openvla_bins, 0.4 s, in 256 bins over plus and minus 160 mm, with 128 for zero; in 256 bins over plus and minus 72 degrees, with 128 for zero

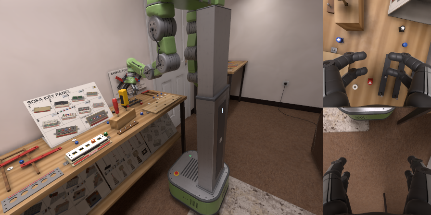R 500 37 1438, 10 90 42, -78 -20 60, 126, tips 18 -74 147, 18 74 147, -18 74 147, -18 -74 147. L -261 -97 1177, -10 99 10, -88 -13 46, 40, tips 18 28 130, 18 -28 130, -18 -28 131, -18 28 131. Base. Camera 1330, -9 -90 -43

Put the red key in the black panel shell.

128 128 128 128 128 128 255 128 128 128 128 128 128 128 128 128 128 128 128 168 139 173 128 128 128 81 128 128 128 128 128 128 128 128 128 128 128 128 128 128 128
